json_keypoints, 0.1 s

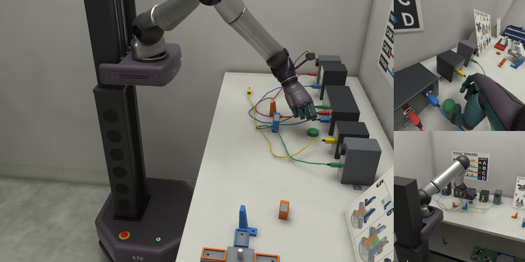R 653 -126 71, 38 12 -92, 30 -95 1, 16, tips 17 25 107, 17 69 108, 6 44 74, -10 40 66, -21 39 59. Base. Camera 478 -1340 718, -16 85 -51, 99 17 -3
{"arm": {"points": [606.8, -140.2, 181.4, 647.0, -109.0, 71.2, 658.0, -143.5, 71.4], "thumb": [16.6, 25.2, 106.5], "index": [17.3, 69.1, 108.0], "middle": [6.4, 43.6, 74.2], "ring": [-10.2, 40.1, 66.0], "little": [-21.2, 39.2, 59.5]}, "base": [0.0, 0.0, 0.000]}

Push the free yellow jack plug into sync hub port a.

{"arm": {"points": [588.1, -90.2, 182.2, 620.6, -51.2, 71.9, 638.8, -82.7, 72.1], "thumb": [16.5, 25.0, 106.5], "index": [16.9, 69.0, 107.9], "middle": [6.4, 43.6, 74.3], "ring": [-10.4, 40.0, 65.4], "little": [-21.2, 38.9, 58.9]}, "base": [0.2, 0.0, 0.000]}
